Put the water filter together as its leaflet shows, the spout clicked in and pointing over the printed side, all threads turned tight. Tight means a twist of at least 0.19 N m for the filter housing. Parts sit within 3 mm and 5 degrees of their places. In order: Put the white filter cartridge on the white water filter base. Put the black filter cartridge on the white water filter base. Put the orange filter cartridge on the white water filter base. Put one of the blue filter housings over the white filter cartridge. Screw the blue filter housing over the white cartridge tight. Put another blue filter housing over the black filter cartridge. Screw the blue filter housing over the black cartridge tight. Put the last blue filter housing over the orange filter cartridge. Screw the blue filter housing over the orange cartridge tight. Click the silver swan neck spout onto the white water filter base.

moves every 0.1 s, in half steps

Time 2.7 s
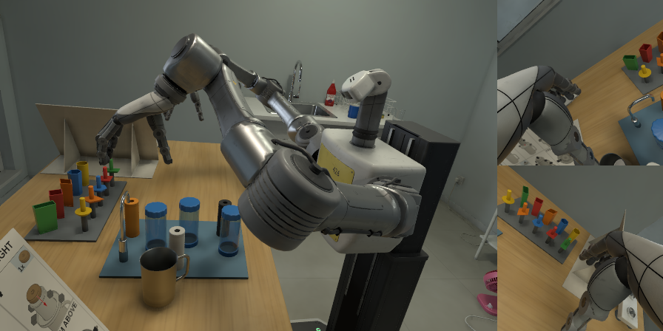C523 R450581542500600500402500482104t509490633i525612635m507613635r489613631e531563605 L450568409500600500598500518104t509510633i525388635m506387635r489387631e520549342

R504498498 L504498498
hold
R503498497497502500500
R501498493494506500500
R501496490490508499500
R499496486484510500500
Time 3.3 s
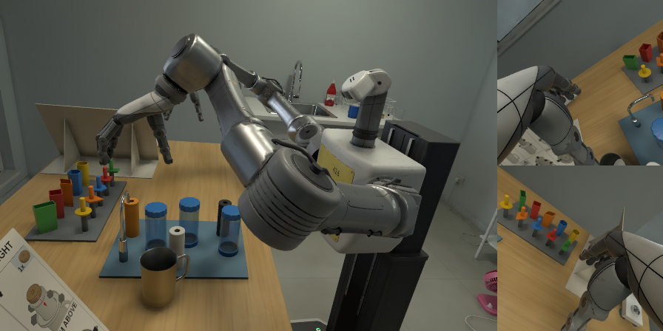C523 R449581541500600494401500486104t509490633i525612635m507613635r489613631e531563605 L450568409500600500598500518104t509510633i525388635m506387635r489387631e520549342

R499496483480516498500e499498499
R499494480476520497500e503494500
R497494479471522496500
R496494478467524495500
R494492476463528494500e504500501
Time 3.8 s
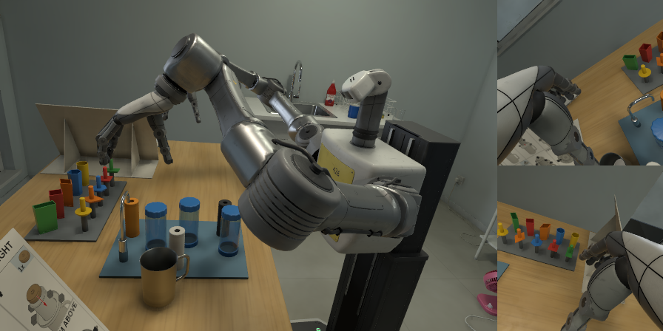C523 R448580535501596471400502504104t509490633i525612635m507613635r489613631e532562605 L450568409500600500598500518104t509510633i525388635m506387635r489387631e520549342

R493488475458532493500e507494501
R491484474454534491500e507494501
R489482474451538489500e506498502 L503498497
R486480477447542488500e506500502
R485476481442544484500e509498502
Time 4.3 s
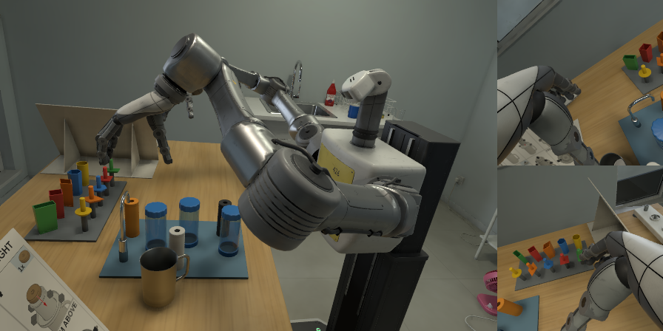C523 R443575526491570429410524536104t509490633i525612635m507613635r489613631e535560606 L450568409500600500598500518104t509510633i525388635m506387635r489387631e520549342

R484472485438544480500e509496502
R480470490434548478500e509496502
R477470496432550477500e510494501
R475470504428550473500e510494501
R472470513425552470500
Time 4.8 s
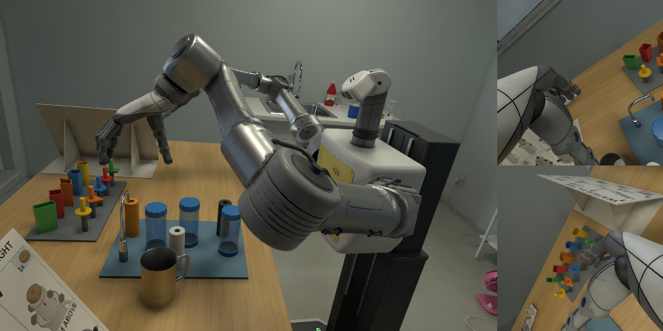C523 R436566524466525410437565542104t509490633i525612635m507613635r489613631e539558606 L450568409500600500598500518104t509510633i525388635m506387635r489387631e520549342

R471472520422554468500
R472472529417554467500
R471472536413554465500
R470468543407552466500
R470458549398552468500
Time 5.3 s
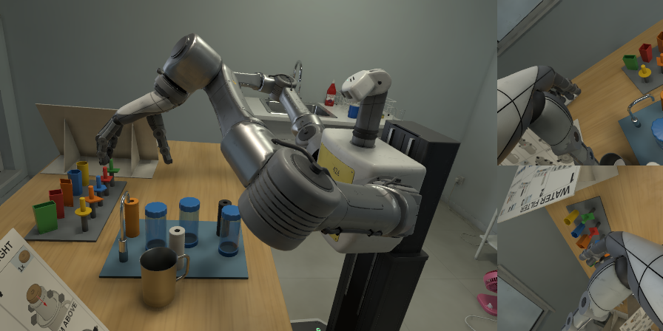C523 R424555536421474445480597485104t509490633i525612635m507613635r489613631e544556607 L450568409500600500598500518104t509510633i525388635m506387635r489387631e520549342

R469442556383550469500
R468414566367548472500
R466388577356544482500
R470378585359538490500
R474386595369534496500
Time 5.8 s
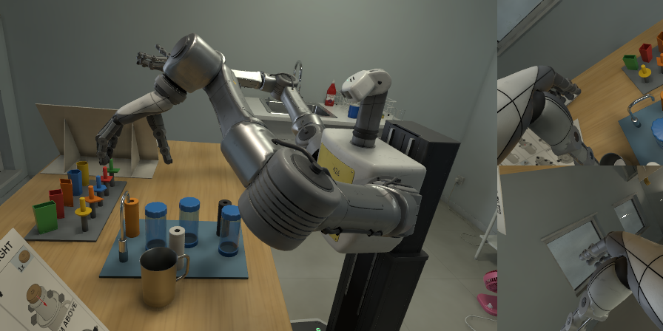C523 R414528561406474524471519406104t509490633i525612635m506613635r489613631e545554607 L450568409500600500598500518104t509510633i525388635m506387635r489387631e520549342

R480404600381532499500
R485434601388530497500
R487462598392530492500
R490490593396528488500
R493516577401528482500
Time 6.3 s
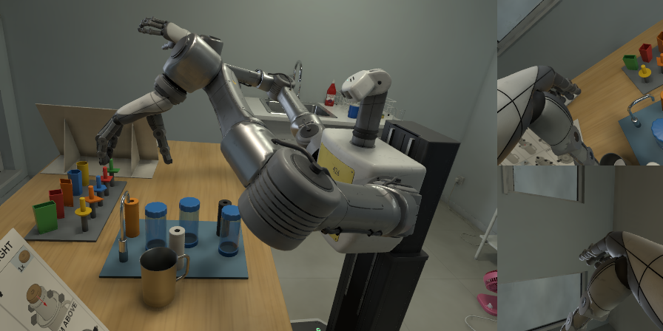C523 R409520590418528551445437446104t509490633i525612635m506613635r489613631e542555606 L450568409500600500598500518104t509510633i525388635m506387635r489387631e520549342

R498536562405526477500
R501552544413524474500
R506562529423522469500
R512568516433518464500
R516568506445514462500
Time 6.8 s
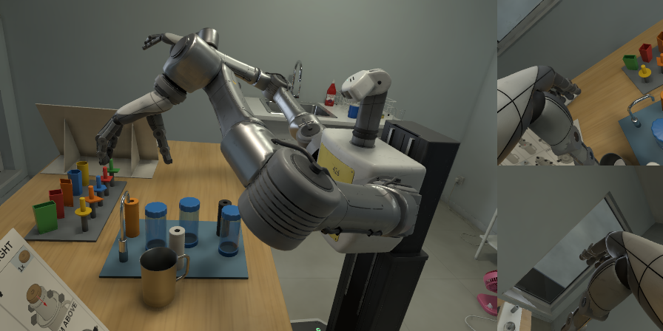C523 R411540599444579523420440510104t509490633i525612635m506613635r489613631e537556605 L450568409500600500598500518104t509510633i525388635m506387635r489387631e520549342

R518566500459508458500
R522562496470498455500e468496488
R525554493480490456500e471494488
R528542490491482459500e467498486
R525534490496476465500e469498486
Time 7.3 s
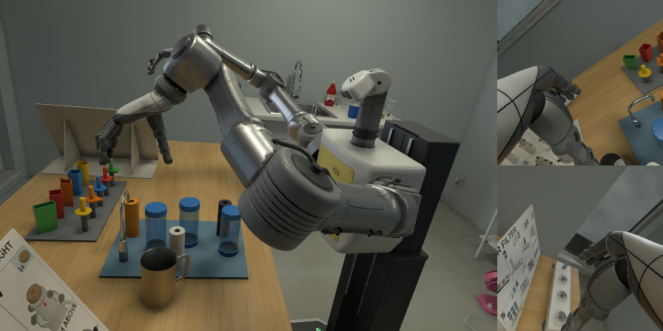C523 R418557597479598502403479512104t509490633i525612635m506613635r489613631e531556603 L450568409500600500598500518104t509510633i525388635m506387635r489387631e520549342

R524524492500472470500e472496486
R521514492501474477500e474496487
R518508492502476483500e481496488
R515504492501478487500
R512502492499482492500
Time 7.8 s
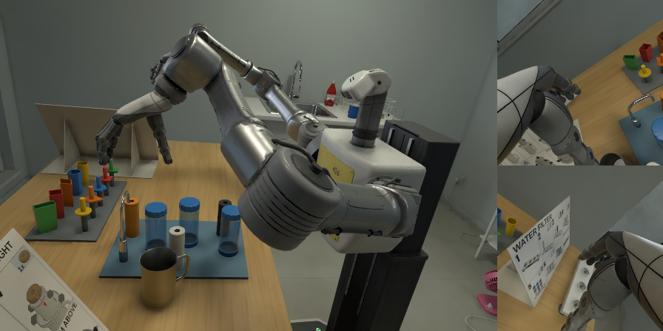C523 R423561596497600500401497489104t509490633i525612635m506613635r489613631e527554600 L450568409500600500598500518104t509510633i525388635m506387635r489387631e520549342

R509502492501486493500
R508500494501490496500
R507498495500494497500
hold
R504496498
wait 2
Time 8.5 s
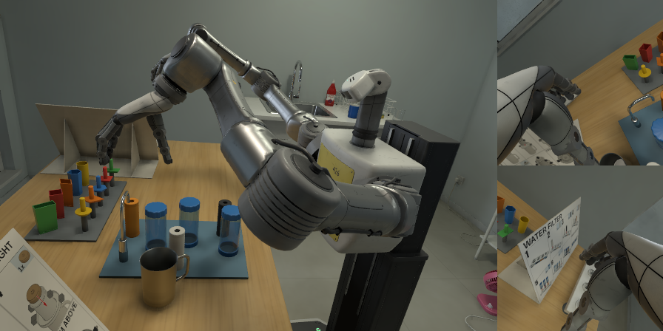C523 R424562595500600500402500482104t509490633i525612635m506613635r489613631e525554600 L450568409500600500598500518104t509510633i525388635m506387635r489387631e520549342

hold
hold
R505496497
R505494497
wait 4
Rr500491501
Rr499460495
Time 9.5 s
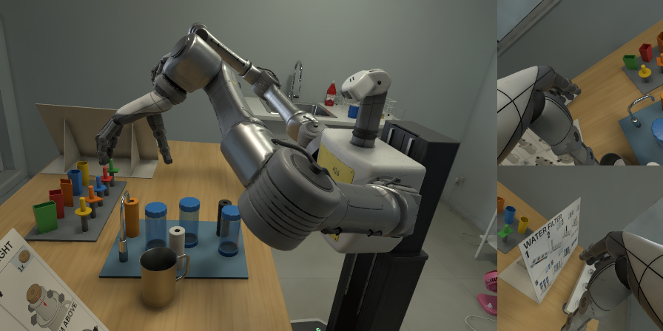C523 R425561595500600500402500482104t509490633i525612635m506613635r489611632e525554600 L450568409500600500598500518104t509510633i525388635m506387635r489387631e520549342

Ri501500500r500435467
Rr500447446
Rr502476453
Rr501496477
Rr501499493
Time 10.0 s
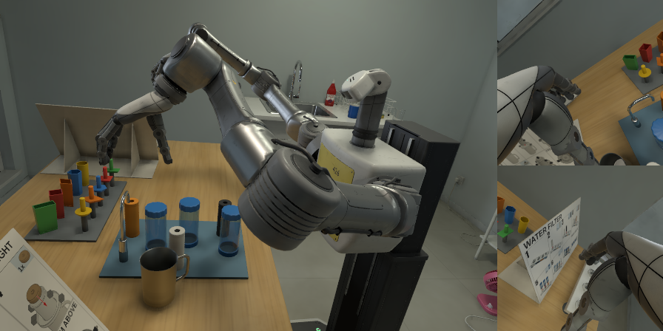C523 R425561595500600500402500482104t509490633i526612635m506613635r489543576e525554600 L450568409500600500598500518104t509510633i525388635m506387635r489387631e520549342

Rr500500495
R506500484t501505501i500496501m500496500 L506498487
R512506462t501509501i500492501m500493500 L511496467500498500500
R520510435t502511500i500490500m500490500 L516494437500494500500
R527516409t502510500i500491499m500490500 L523492411501492501500
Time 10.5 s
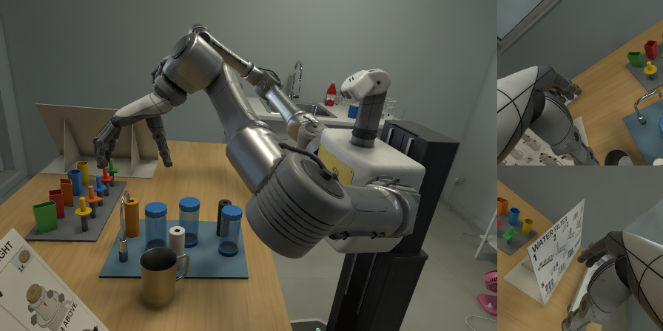C523 R427563587500600500402500482089t510499634i526603636m506605635r489543571e528554601 L451567402500600500598500520104t509510633i525388635m506387635r489387631e524550338

R532520389t502509500i500491499m500490500e523496507 L528490394501490501500
R532524379499498501500t502509500i500491500m500490500 L529490384500488500500
R534524378t502510500i500490500m500489500 L528490381499486499500
R532526379t501504500i500494500m500495500 L528490381499484499500e568504456
R532528376t501503500i500495500m500495500 L528490381500484500500e571498462
